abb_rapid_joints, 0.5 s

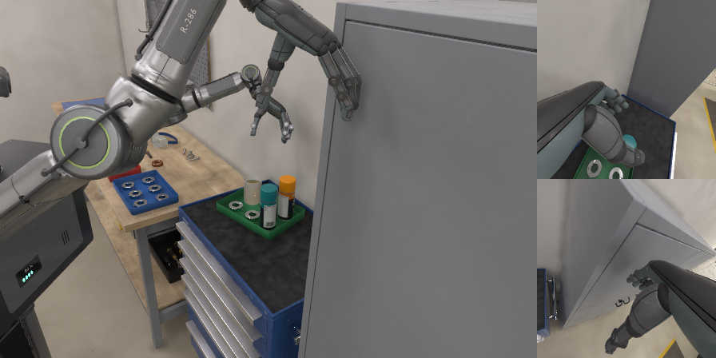R joints 123 10 33 14 -115 24, 710 12 695, 0 0 -100, 100 0 0, 114, tips 18 -13 147, 25 124 148, 5 125 149, -15 125 145, -33 123 122. L joints 24 89 66 125 -85 3, 548 658 369, -6 -68 -73, -100 1 8, 92, tips 18 -1 148, 25 -110 150, 5 -111 149, -15 -111 145, -32 -111 128. Torso joints 836. Camera 755 -586 883, -14 86 -48, 98 18 3
T_ROB_R: MoveAbsJ [122.9,10.0,32.5,14.2,-114.7,24.0], vmax, fine, tool0;
T_ROB_R: g_MoveTo 114.2;
T_ROB_R: Set_thumb [17.7,-12.7,147.0];
T_ROB_R: Set_index [25.1,124.1,148.4];
T_ROB_R: Set_middle [4.7,124.6,149.1];
T_ROB_R: Set_ring [-14.9,125.1,144.7];
T_ROB_R: Set_little [-33.4,123.0,122.4];
T_ROB_L: MoveAbsJ [24.3,89.4,65.5,124.9,-84.6,3.5], vmax, fine, tool0;
T_ROB_L: g_MoveTo 92.1;
T_ROB_L: Set_thumb [17.7,-0.6,147.8];
T_ROB_L: Set_index [25.3,-110.3,149.5];
T_ROB_L: Set_middle [4.6,-110.7,148.8];
T_ROB_L: Set_ring [-14.5,-111.3,144.9];
T_ROB_L: Set_little [-32.3,-110.7,128.3];
Set_torso [835.7];

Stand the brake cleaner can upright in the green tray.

Stop;
